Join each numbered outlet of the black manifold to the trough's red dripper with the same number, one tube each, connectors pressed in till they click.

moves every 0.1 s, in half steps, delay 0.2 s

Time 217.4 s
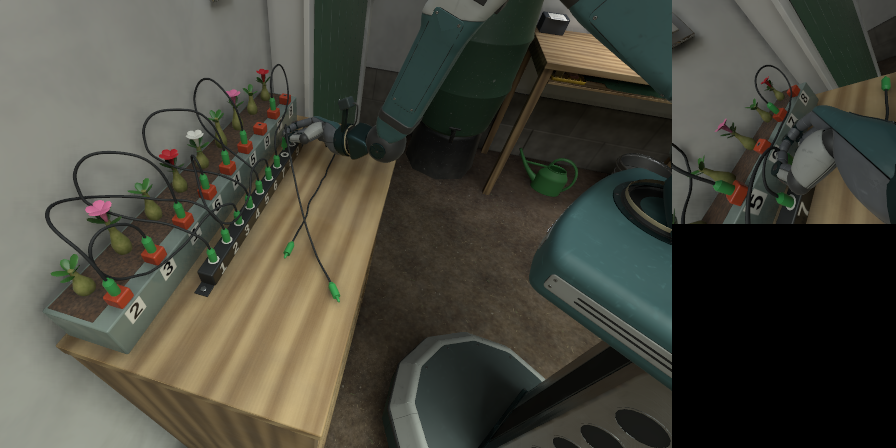C546 R472602415402517490494524597000t518539607i520550607m506545563e552507375

R505500503496504517500
R504500501498502511500
hold
hold
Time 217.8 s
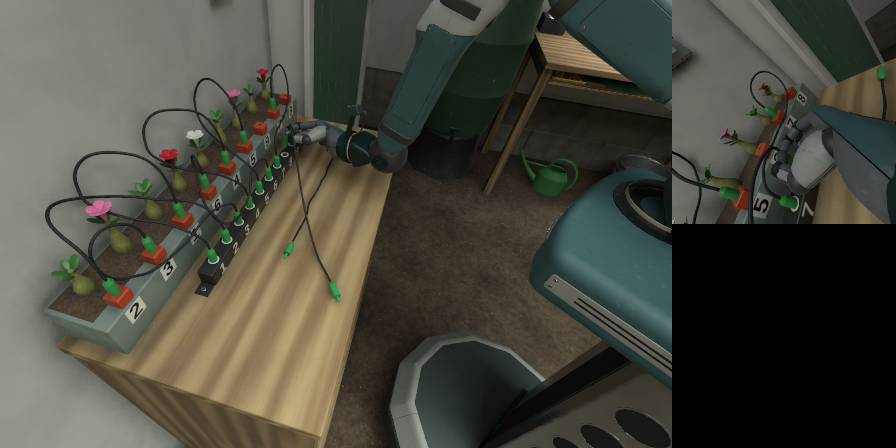C546 R473602416400505492494526596000t518539607i520550607m506545563e551511377

hold
hold
hold
hold
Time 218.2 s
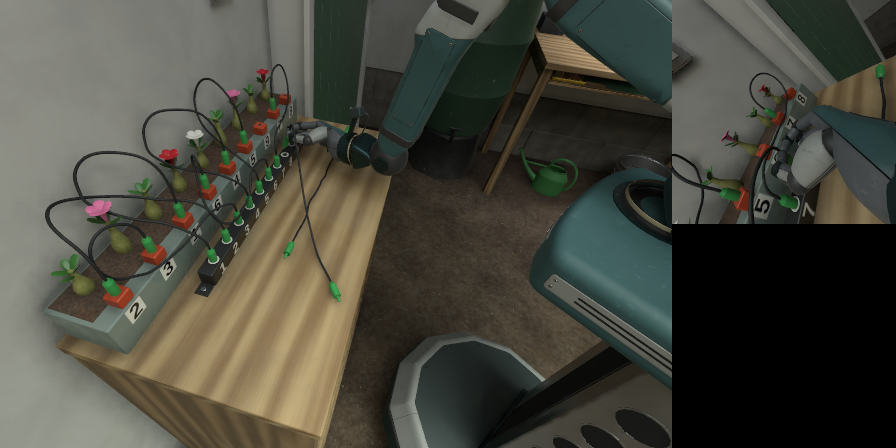C546 R473601416400504492494526596000t518539607i520550607m506545563e551511377

hold
hold
hold
hold
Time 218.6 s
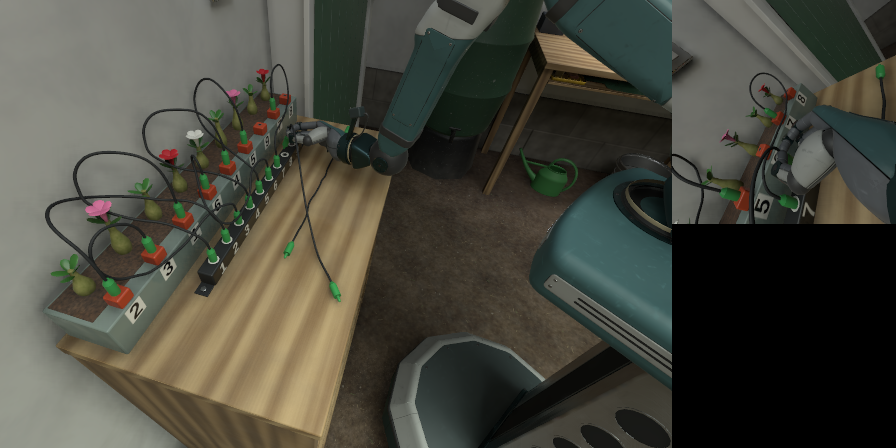C546 R473601416400504492494526596000t518539607i520550607m506545563e551511377

hold
hold
hold
hold
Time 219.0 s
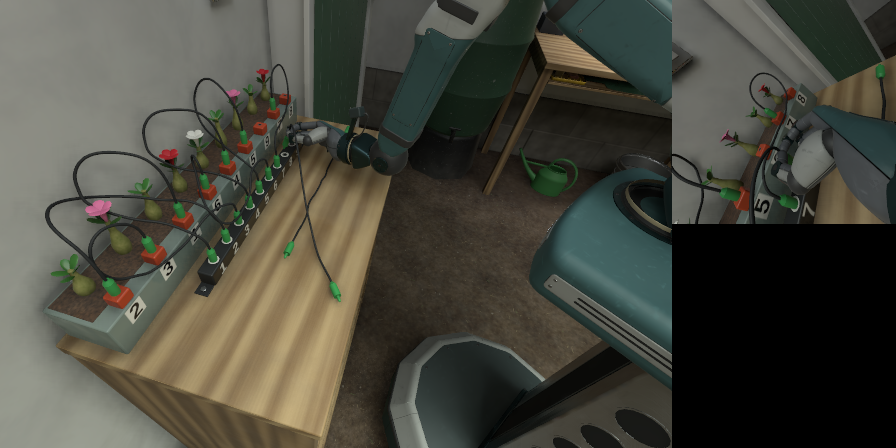C546 R473601416400504492494526596000t518539607i520550607m506545563e551511377

R498498500498500492500
R496498499499498486500
R496498499500498484500
R496500499500496482500
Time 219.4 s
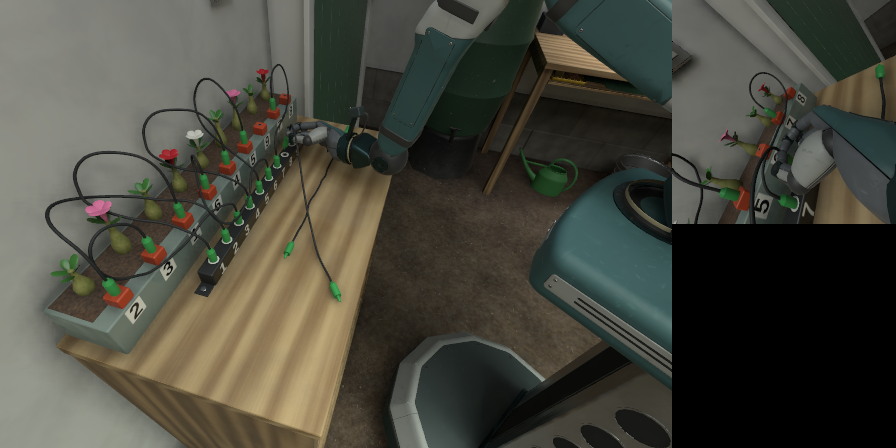C546 R473601416401508492494527596000t518539607i520550607m506545563e552509376

R494502499500496482500
R494500499500496482500
R496502499500496482500
R496502501500496482500
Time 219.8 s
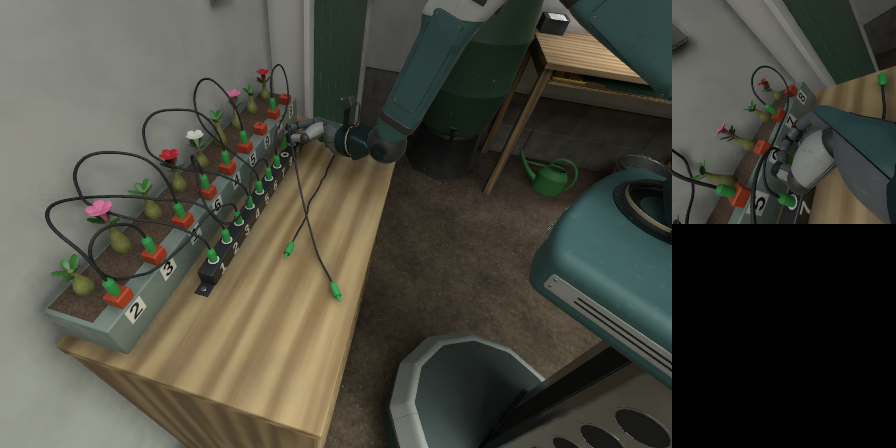C546 R472602415403520490495527596000t518539607i520550607m506545563e553505375

R494504501500496482500
R494506501498496482500
hold
R500506500
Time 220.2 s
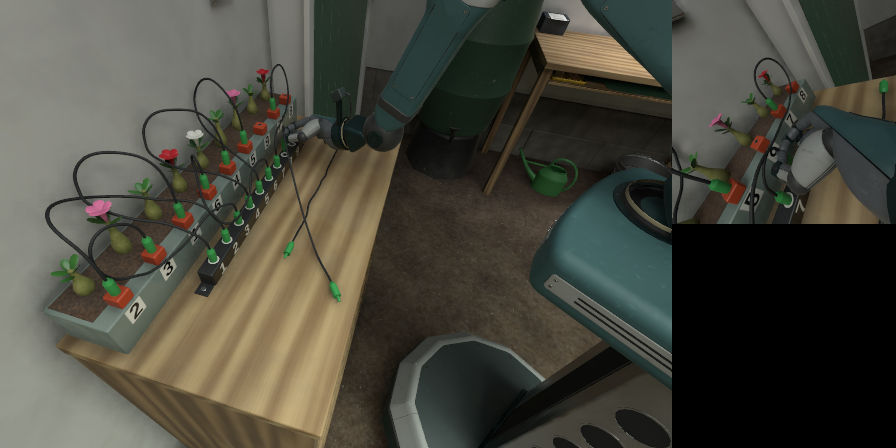C546 R471603415406533487496528596000t518539607i520550607m506545563e555501373

R500508500
R500510500
R500508500
R500508500
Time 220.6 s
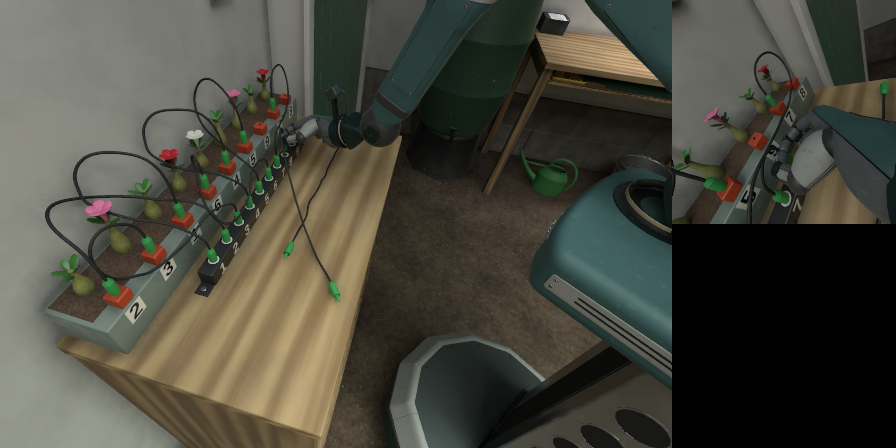C546 R471605415408536486497529596000t518539607i520550607m506545563e555502374

R500510500
R500514500t501509496i501493496
Rt501511495i501492495
R502512500500500498500t501512494i502490494
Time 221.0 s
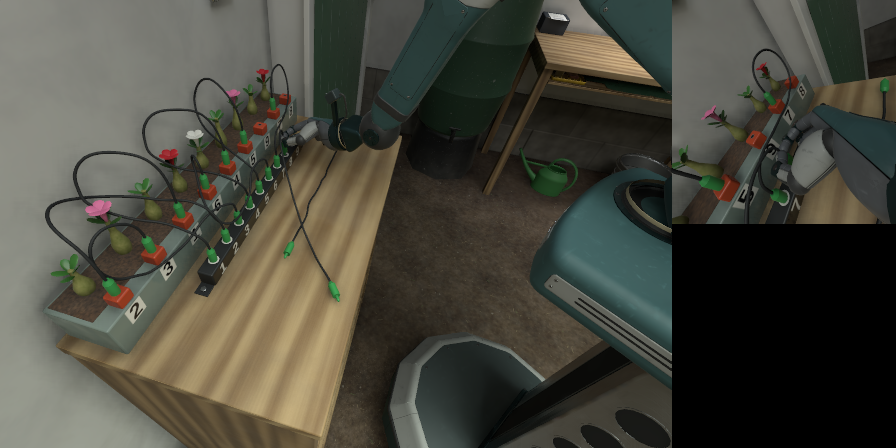C546 R471606415407535486497528596000t518539606i520550607m506545563e554503374

R502510500t501514493i502489493
Rt501515492i502488492
Rt502516491i503488491
Rt501515491
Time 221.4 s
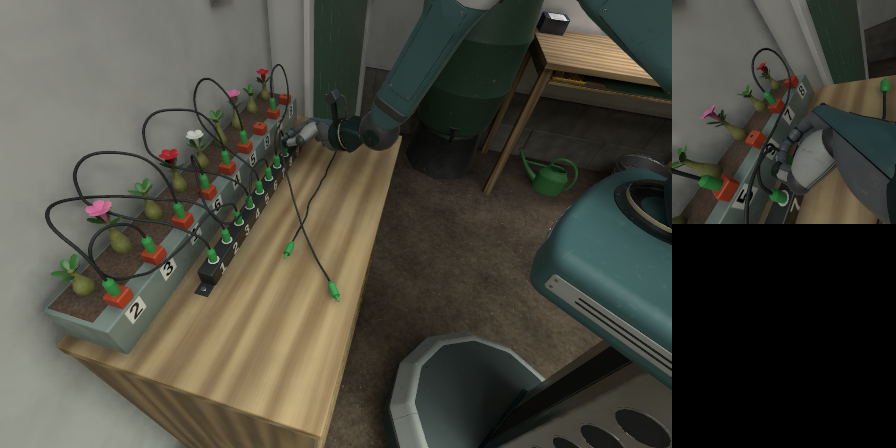C546 R471606415408536486497528596000t518539606i520549607m506545563e554503374

hold
hold
hold
hold
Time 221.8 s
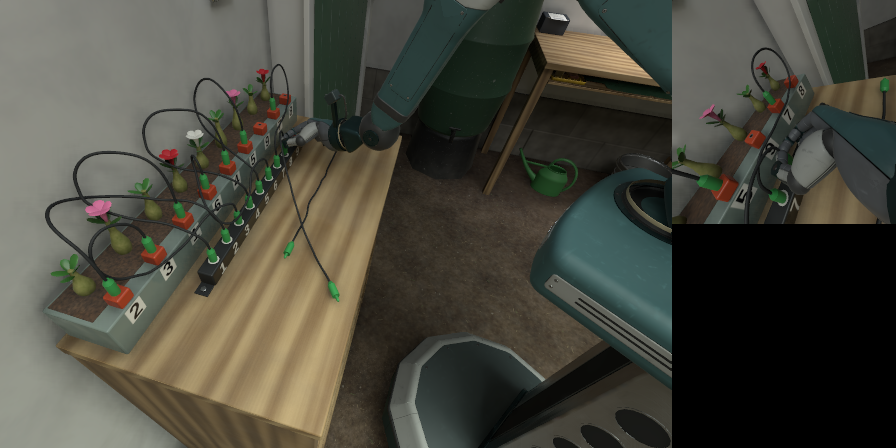C546 R471606415408536486497528596000t518539606i520549607m506545563e554503374

R500514500
R500520500
R502524500
R501528498
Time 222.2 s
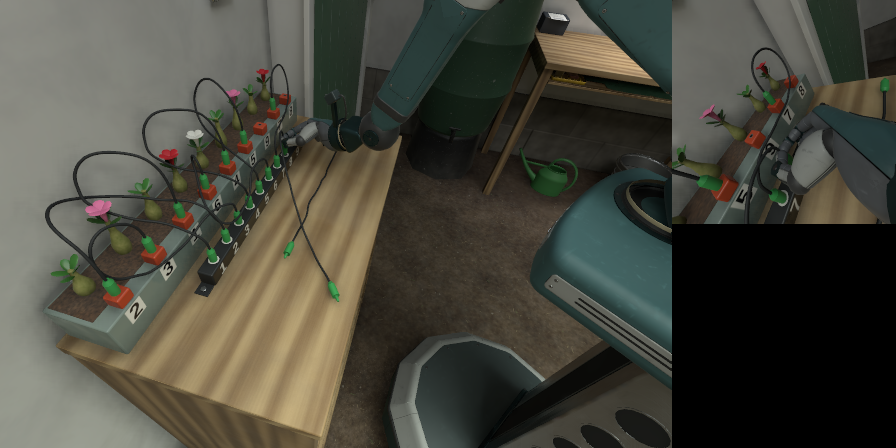C546 R471607416407535486497528596000t519539606i520549607m506545563e554504374

hold
hold
hold
R503524497
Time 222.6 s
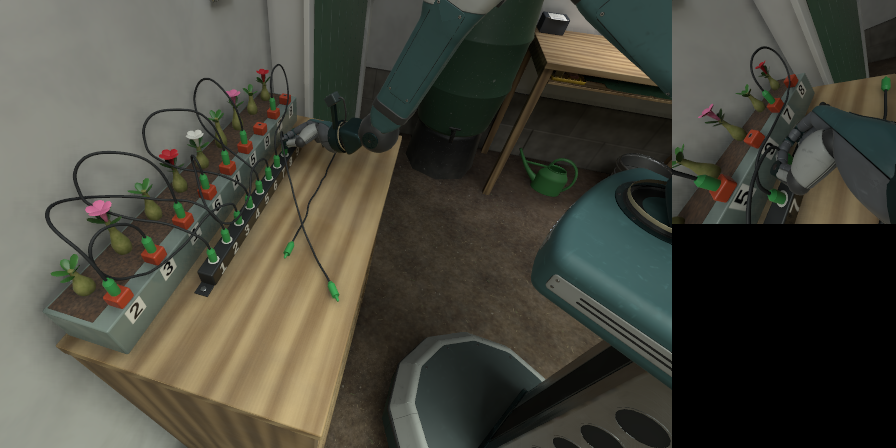C546 R471607416407535486496528596000t519539605i520549606m506545563e553505375

hold
hold
hold
hold
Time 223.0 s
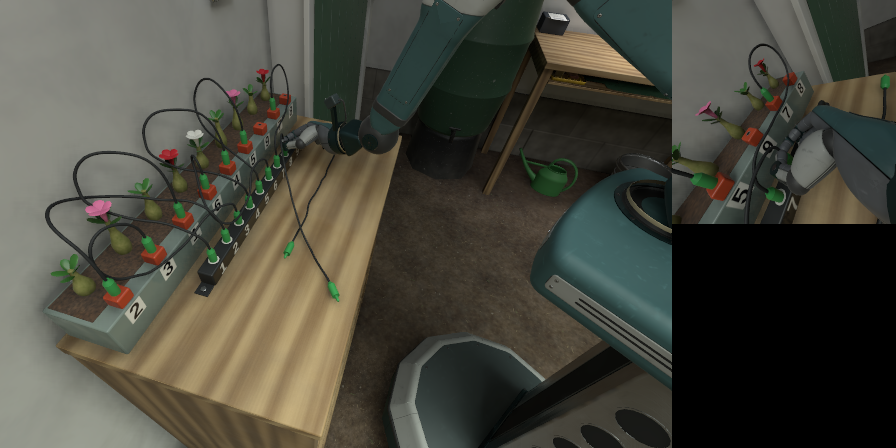C546 R471608415408535486497528596000t519538606i519550607m506545563e553505375

hold
R501518498
R503520497
R503524497
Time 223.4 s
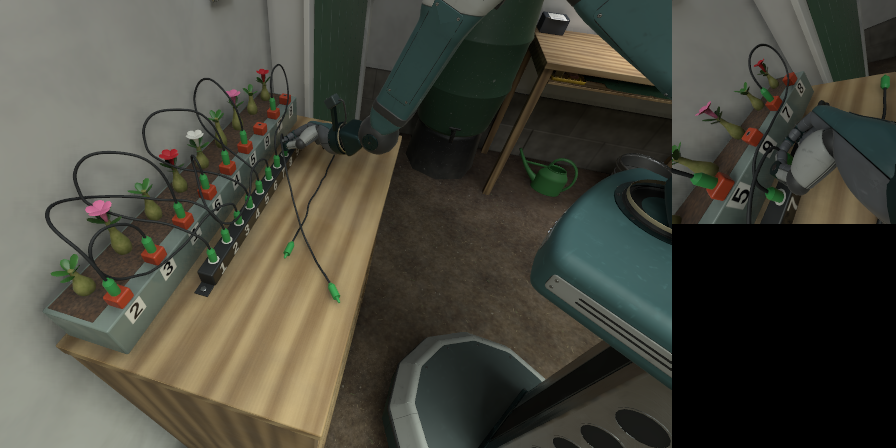C546 R471608415407535486496528596000t519538606i519550607m506545563e553505375

R503528497
R503530497
hold
hold
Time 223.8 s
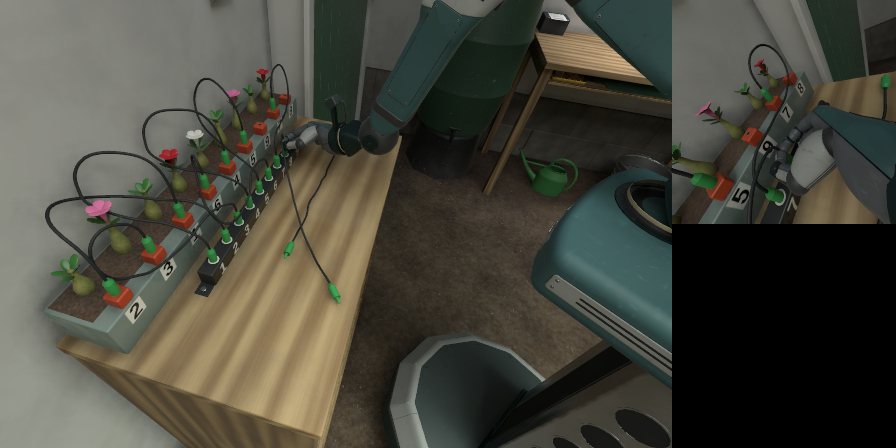C546 R471608416407535486496528596000t520538606i519550607m506545563e553506375

hold
R503528497
R503532497t501522487i504483486
R505536497t502523486i505482485
R505540497i505481485
hold
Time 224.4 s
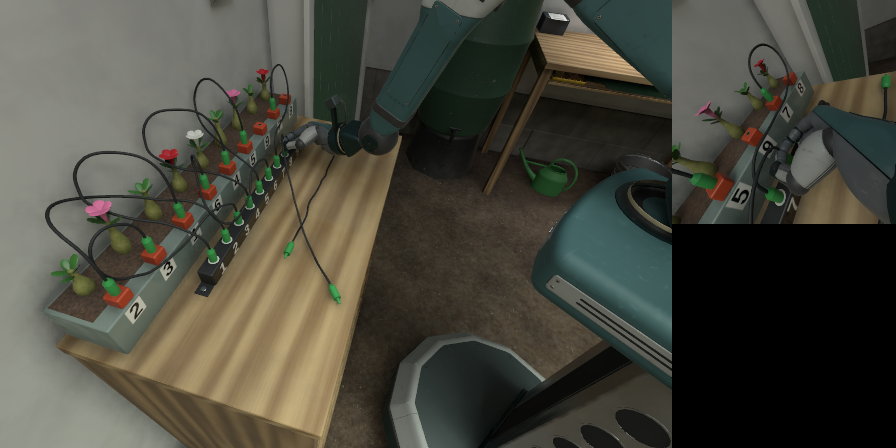C546 R471609416407535486496528596000t520538605i520549607m506545563e553506375

hold
R507542494
R509546494
hold
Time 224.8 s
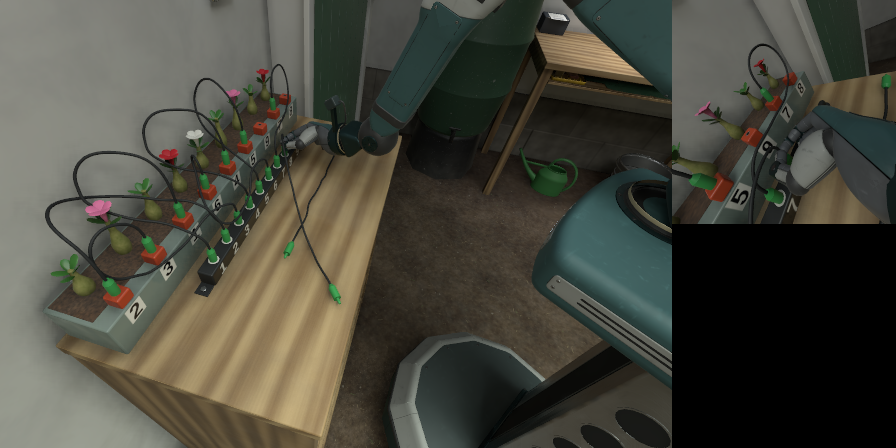C546 R470609416407535487496527596000t520537605i520549607m506545563e553506375

hold
hold
hold
hold
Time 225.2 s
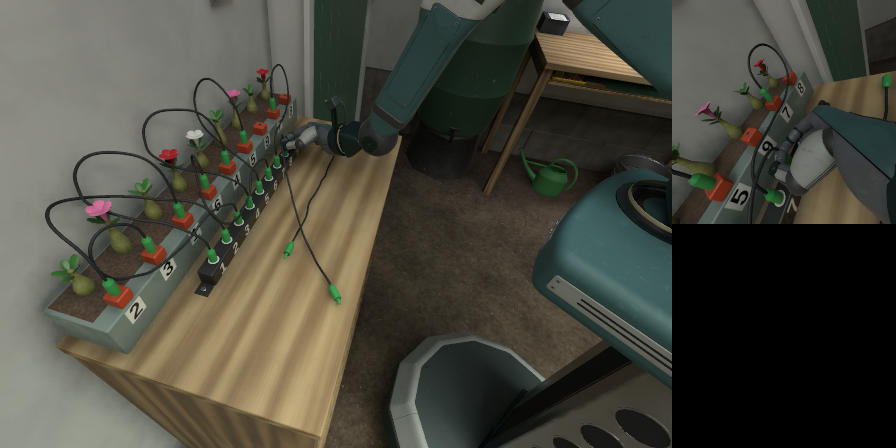C546 R470609416407535487496527596000t520537605i520548607m506545563e553506375

hold
R507538494
R505530497498500499500
R503522497
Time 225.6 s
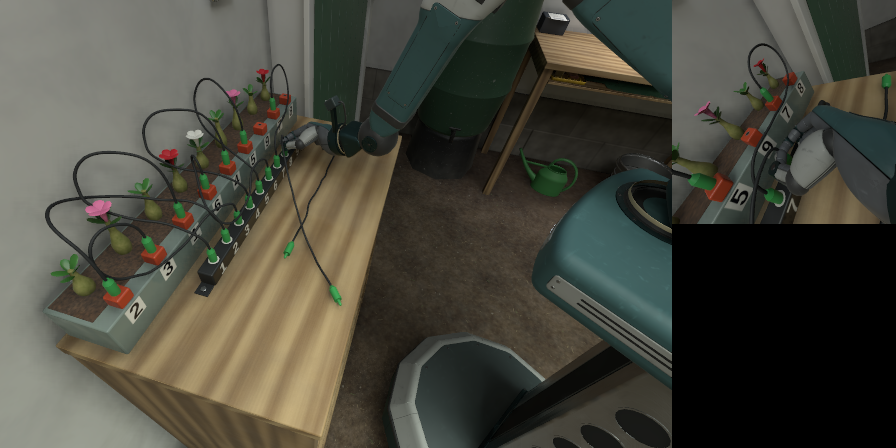C546 R470609416407535487496527596000t520537605i520548607m506545563e553506375

R502514500500500500500
R500506500
R498500500500500502500
R496500501
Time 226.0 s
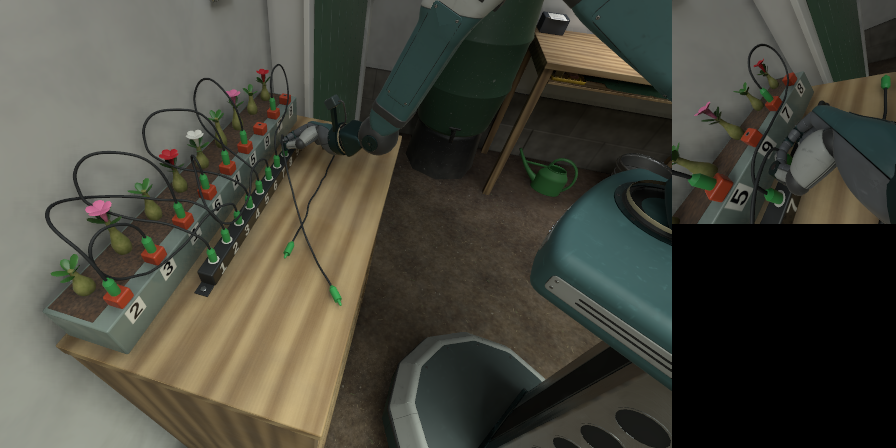C546 R471608416407535487497527596000t520538605i520548607m506545563e553505375

hold
hold
R498500500i505482484
R498498500
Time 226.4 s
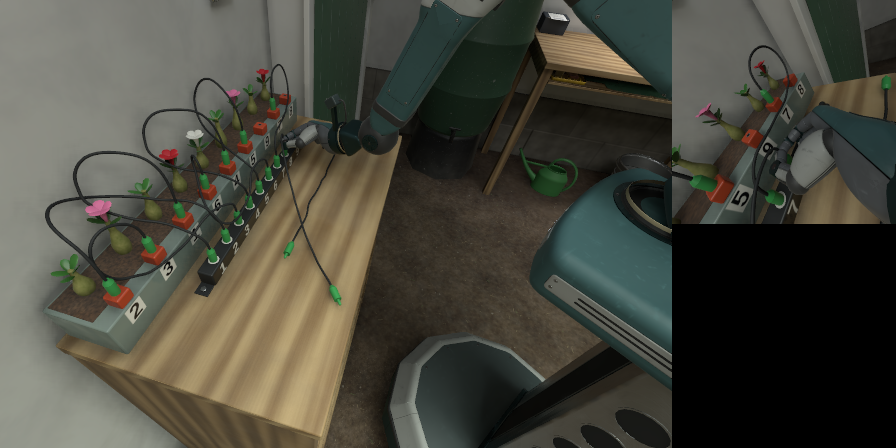C546 R471608416407535487496527596000t520538606i519549608m506545563e553505375

R498494500
R498492500t501523485
hold
Ri505481483
hold
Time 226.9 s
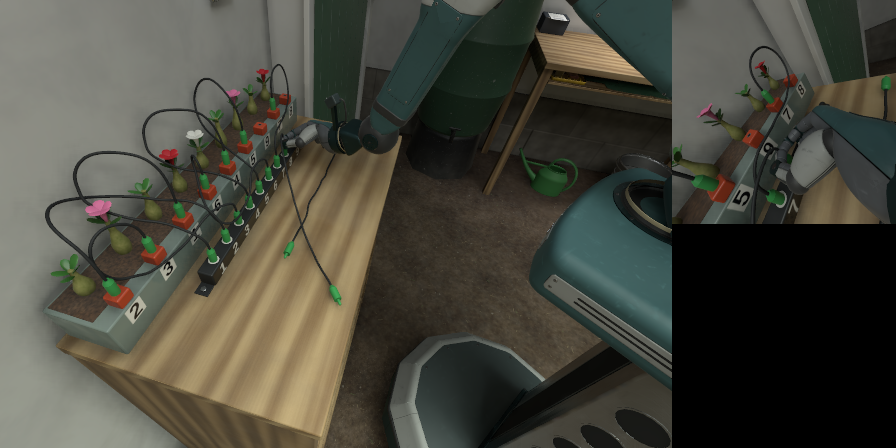C546 R471608416407535487496527596000t520539606i519549608m506545563e553505375

hold
hold
R500498500t501520487i504483485
R501500498t501519488i504484486
R503504495t501518489i504485487
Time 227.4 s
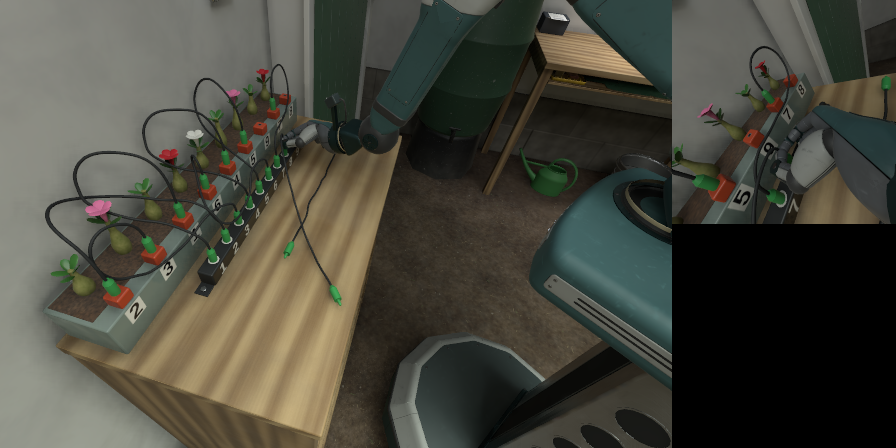C546 R471608416407534487496527596000t520540606i519550608m506545563e553505375

R505510495t500517490i503485488
R505516495t500513493i503488491
R503522495500500498500
Rt500514492i503487490
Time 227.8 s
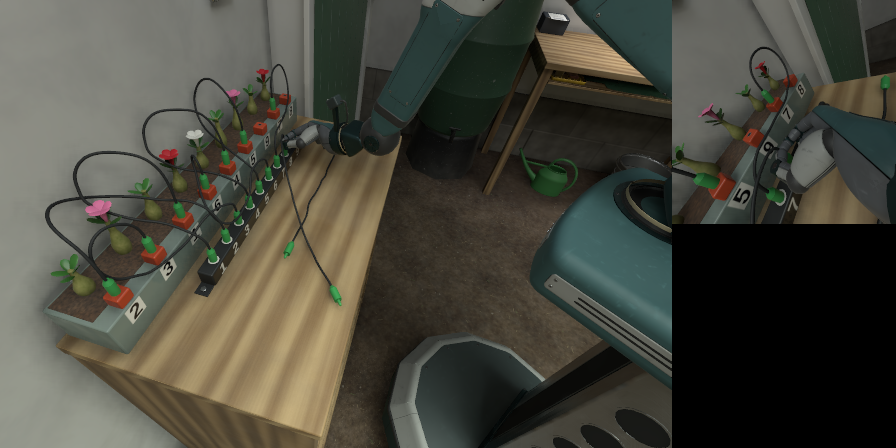C546 R471608415407534487496527596000t520540606i520550608m506545563e553505375

Rt500515492i503486490
hold
hold
R500510500500500500500t500513493i503489492m500500501
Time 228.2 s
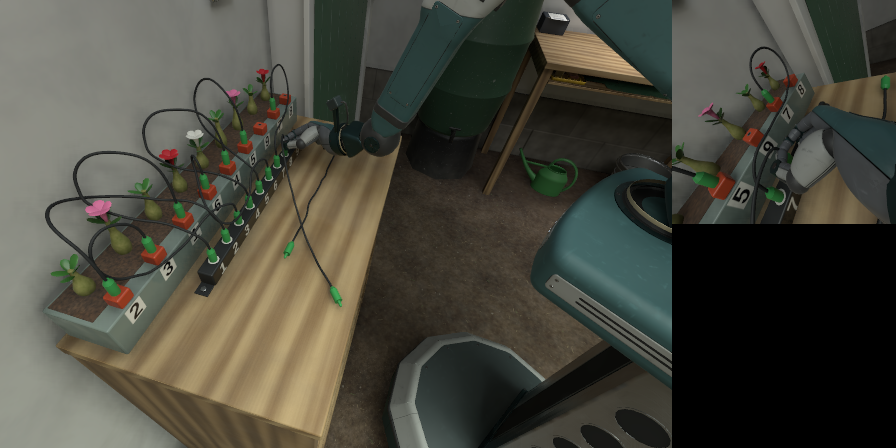C546 R471608415407534487496526596000t520540606i520550608m506545563e553505375

R499500502t499505497i501498496m500499505
R499498502t498496500i499508499m500499508
Rt498493502i499511500m500499509
Rt498491502i498511500m500499507
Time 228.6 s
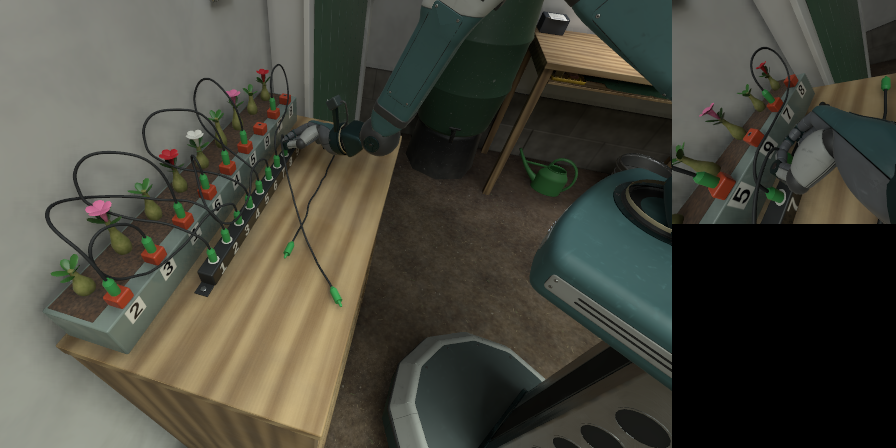C546 R471608415407534487496526596000t519540605i520552607m506544567e553505375

R502498500t499493501m500500502
R516490500500502500500t499495500i499502500m500500502
R538478503500504500500t500500499
R564470499491508496500
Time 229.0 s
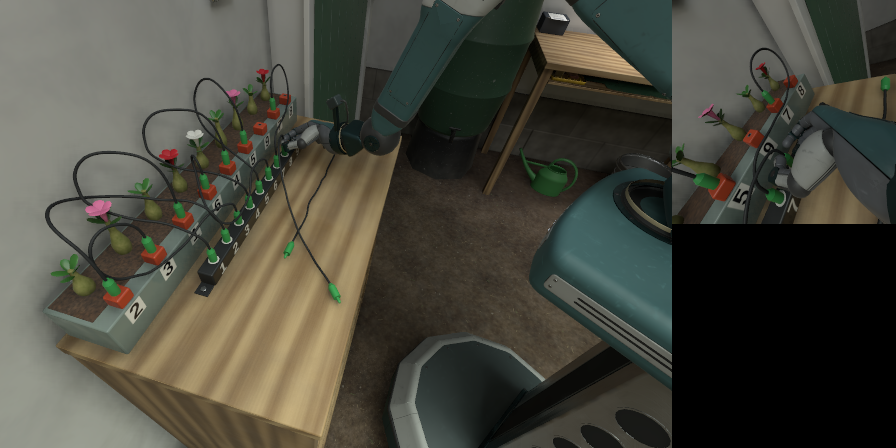C546 R472607416407534487496526596008t517530607i518563607m507544573e554504375

R580470489479512489500
R585480467464514480500t500501500i500499500
R576492442454514472500
R551500415448512465500
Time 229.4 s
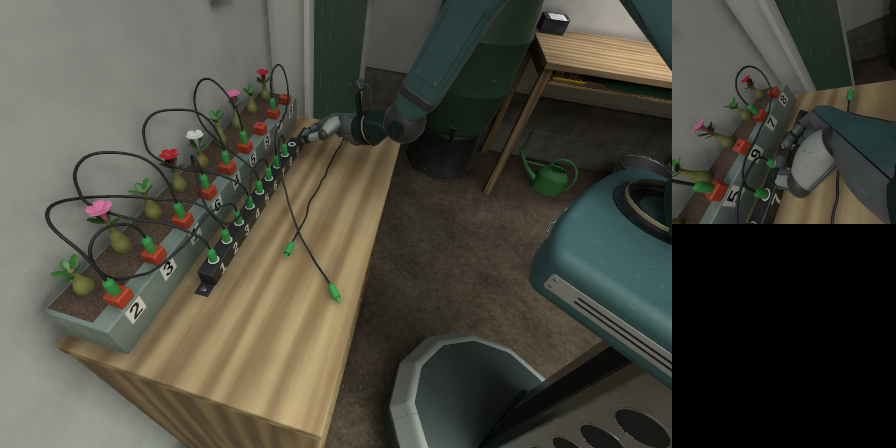C546 R487601413409539489506539592006t517532606i518562608m507543574e563491372

R527500399449508461500
R514500388451506459500
R511502384454506454500
R510502382459506450500
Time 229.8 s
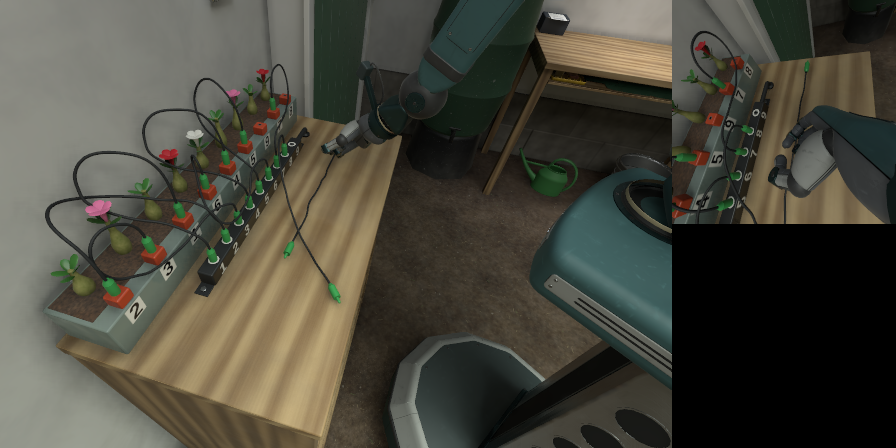C546 R496602394420556479526564572006t517532606i518562608m507543574e572480360

R508502381464506447500
R508502381470508446500
R506504379478506444500
R506506381483506440500
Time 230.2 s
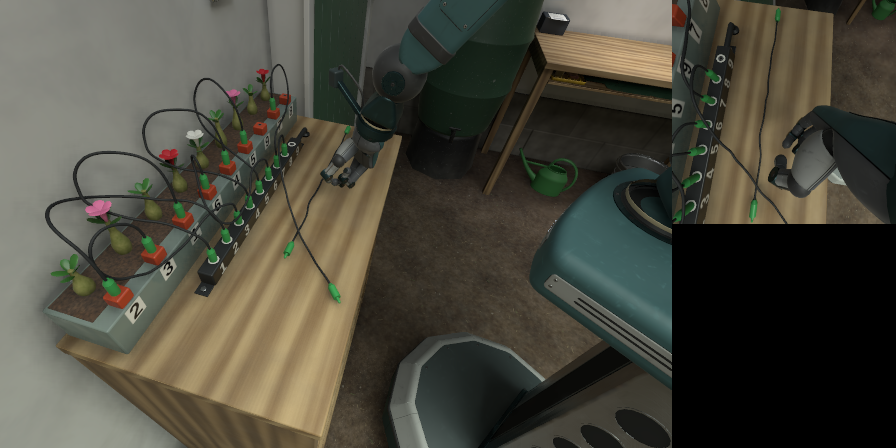C546 R499603370442574466554566552006t517532606i518562608m507543574e570478351

R506508381491504438500
R508508383497502439500
R509510385504500439500
R507512387511498437500
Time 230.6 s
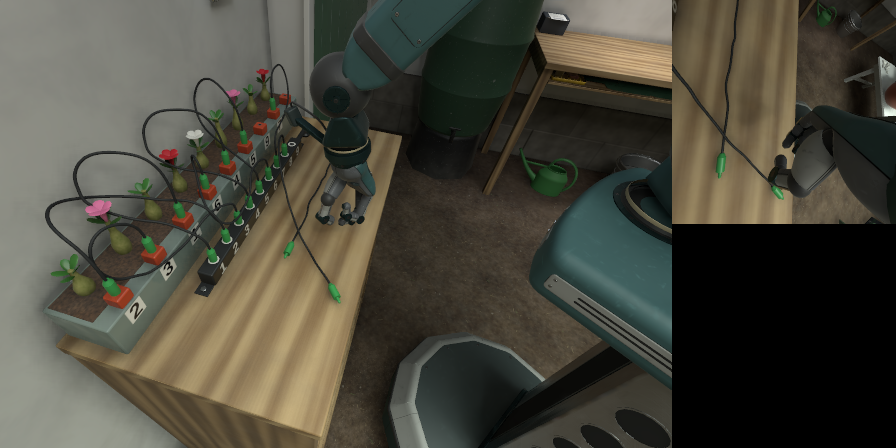C546 R502605345475589462579541545006t517532606i518562608m507543574e559485342

R505516396517498442500
R499536436515500459500
R495550481507502478500
R495538505502502491500
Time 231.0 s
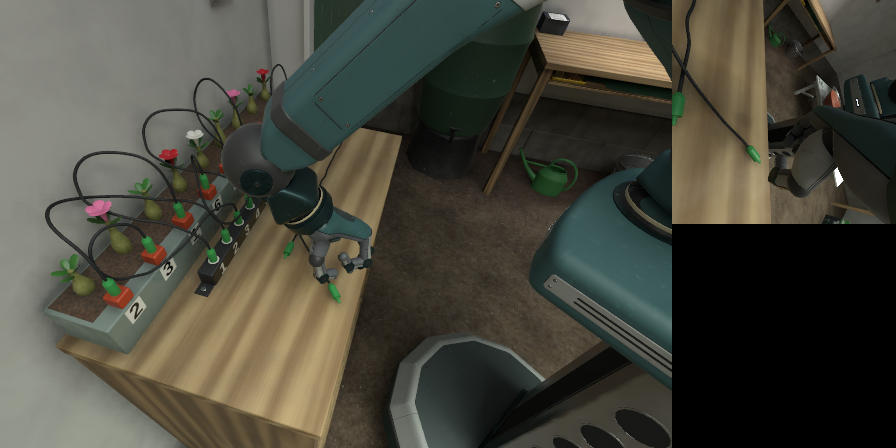C546 R504609324511595472588504548006t517532606i518562608m507543574e545502329

R498516507
hold
hold
R494508516500504500500
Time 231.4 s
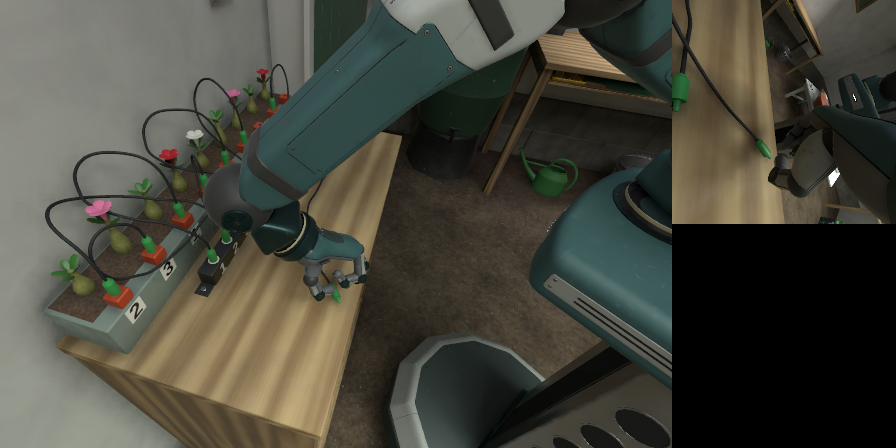C546 R504614325514595473588500547006t517532606i518562608m507543574e541507329

R487516530500508500500
R486524534500508500500
R488526528500508500500
R494528516
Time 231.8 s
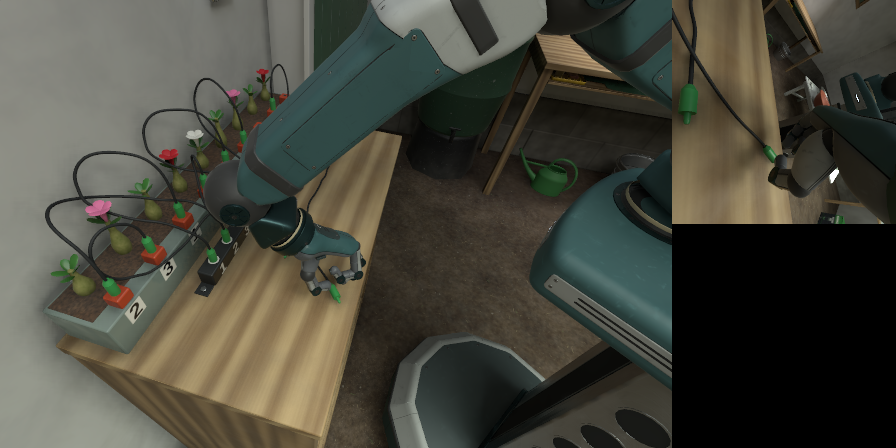C546 R502617330513595472590500543006t517532606i518562608m507543574e540510332

R497526505
R502516500
hold
hold
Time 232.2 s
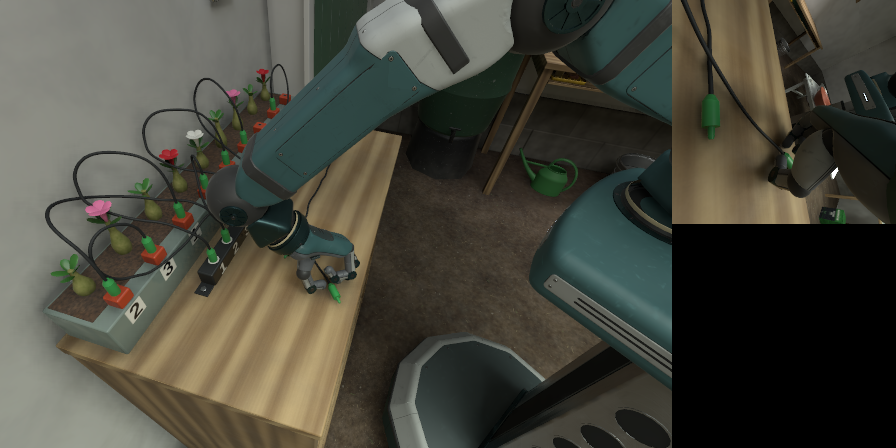C546 R501622332513595472591500541005t517532606i518562607m507543574e538514334

Rt500504500i500496501
hold
Rt500504500i500496501
Ri500495500
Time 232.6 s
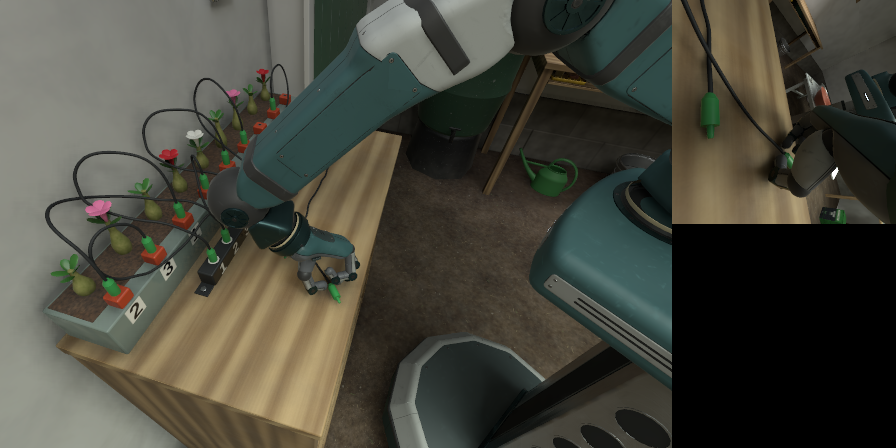C546 R501622332513595472591500541002t517534606i518559608m507543574e538514334

Rt500502500i500495500
Rt500502500
Rt500498500i500498500
Rt501503498i501495498m500500499
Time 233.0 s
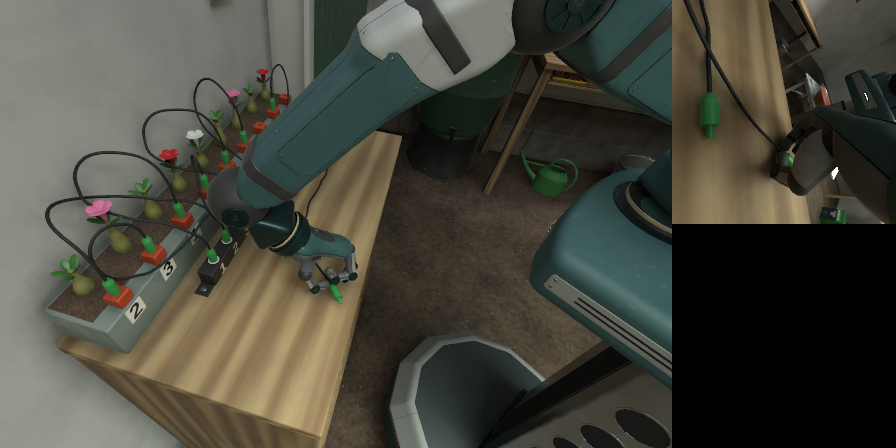C546 R501622332513595472591500541000t517537606i519554608m507543574e538514334

Rt501509494i502490494m500500497
Rt502514492i503487492
Rt501511494i502490494m500500497
Rt501510495i501491495m500500497
